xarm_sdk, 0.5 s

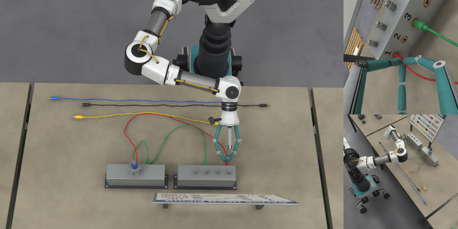R 712 1 60, 76 2 -65, -65 -1 -76, 3, tips 0 -3 197, 7 8 199, -7 8 199. Base. Camera 1305 -237 1703, -43 1 -90, -2 100 2
arm.set_servo_cartesian([712.1, 1.5, 60.0, -130.6, 0.1, -88.6])
arm.set_gripper_position(16)
arm.move_thumb(0.0, -3.1, 197.1)
arm.move_index(6.8, 8.1, 199.2)
arm.move_middle(-6.9, 8.0, 199.4)
base.move(0.0, 0.0, 0.0)

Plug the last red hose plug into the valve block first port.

arm.set_servo_cartesian([725.8, -0.6, 61.0, -130.1, 0.2, -88.8])
arm.set_gripper_position(55)
arm.move_thumb(0.0, 8.1, 193.5)
arm.move_index(-12.2, -6.7, 190.1)
arm.move_middle(12.3, -6.8, 189.4)
base.move(0.1, -0.1, 0.0)
